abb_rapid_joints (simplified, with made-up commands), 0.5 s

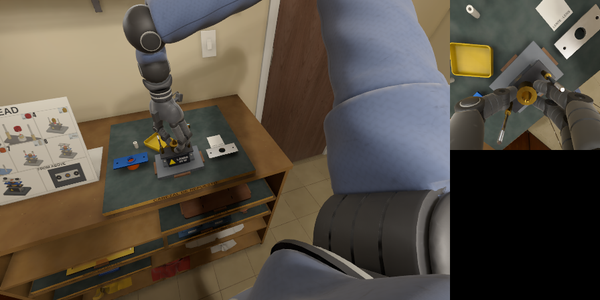R joints 125 38 -123 123 -68 18 -36, 642 -196 122, -1 0 -100, -90 -44 1, 25, tips 0 -24 176, 15 24 178, -15 24 178. Torso joints 629. Base. Camera 123 -53 588, 58 -41 -70, -57 -82 0
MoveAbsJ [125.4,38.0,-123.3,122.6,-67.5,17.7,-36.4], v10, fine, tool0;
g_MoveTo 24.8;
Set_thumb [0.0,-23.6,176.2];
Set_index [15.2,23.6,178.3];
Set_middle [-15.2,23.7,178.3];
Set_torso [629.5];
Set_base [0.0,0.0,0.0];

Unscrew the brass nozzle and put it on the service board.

MoveAbsJ [124.5,38.6,-121.8,122.4,-68.9,17.5,-10.5], v20, fine, tool0;
g_MoveTo 31.0;
Set_thumb [0.0,-26.2,176.3];
Set_index [15.2,26.8,178.4];
Set_middle [-15.2,26.9,178.4];
Set_torso [627.7];
